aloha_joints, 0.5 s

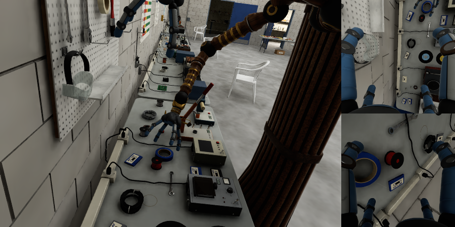R joints 40 55 -129 82 41 -13 58, 609 5 873, 29 59 -75, 87 17 47, 195, tips 0 -110 179, 109 0 179, 0 109 179, -109 0 179. L joints 68 89 -71 104 -85 89 -98, 704 379 1499, 25 -21 -94, -70 -71 -2, 195, tips 0 110 179, 110 0 179, 0 -110 179, -110 0 179. Torso joints 653. Camera 631 1132 1588, -4 -90 -43, -99 -2 12
[1.178, 1.558, -1.246, 1.814, -1.486, 1.550, -1.705, 1.00, 0.000, 0.110, 0.179, 0.110, 0.000, 0.179, 0.000, -0.110, 0.179, -0.110, 0.000, 0.179, 0.699, 0.963, -2.254, 1.430, 0.715, -0.221, 1.017, 1.00, 0.000, -0.110, 0.179, 0.109, 0.000, 0.179, 0.000, 0.109, 0.179, -0.109, 0.000, 0.179, 0.653]

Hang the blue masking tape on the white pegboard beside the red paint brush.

[1.178, 1.558, -1.247, 1.813, -1.486, 1.550, -1.706, 1.00, 0.000, 0.110, 0.179, 0.110, 0.000, 0.179, 0.000, -0.110, 0.179, -0.110, 0.000, 0.179, 0.670, 0.946, -2.260, 1.375, 0.726, -0.187, 1.011, 0.93, 0.000, -0.099, 0.179, 0.099, 0.000, 0.179, 0.000, 0.099, 0.179, -0.099, 0.000, 0.179, 0.653]
